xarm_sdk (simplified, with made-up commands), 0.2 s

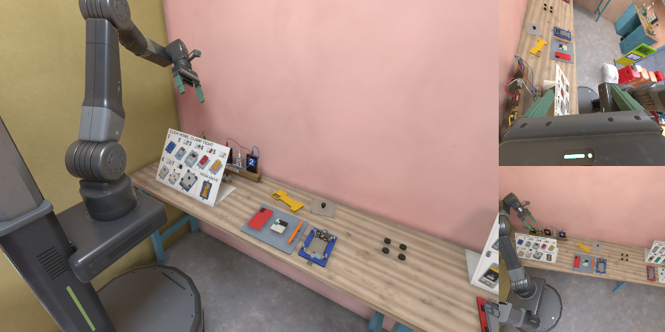R 493 23 430, -38 -65 -66, -87 -1 50, 110. Base. Camera -229 -712 711, 72 45 -52, 54 -84 2
arm.set_servo_cartesian([493.1, 22.9, 429.8, 142.8, -34.0, -66.7])
arm.set_gripper_position(849)
base.move(0.0, 0.0, 0.0)

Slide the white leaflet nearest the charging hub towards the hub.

finish()
